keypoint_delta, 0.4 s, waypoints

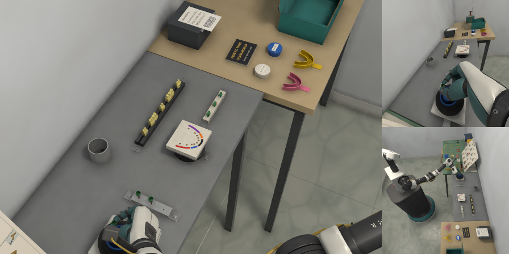R -159 968 490, -66 67 34, 45 -1 89, 1, tips 15 35 124, 17 57 125, 6 45 63, -10 42 56, -22 41 51. Base. Camera 1087, 0 79 61, 100 0 0

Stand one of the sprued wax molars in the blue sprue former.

R496512496501499503496499495t502512497i502489496m500500500r500500500l500500500 B500500500
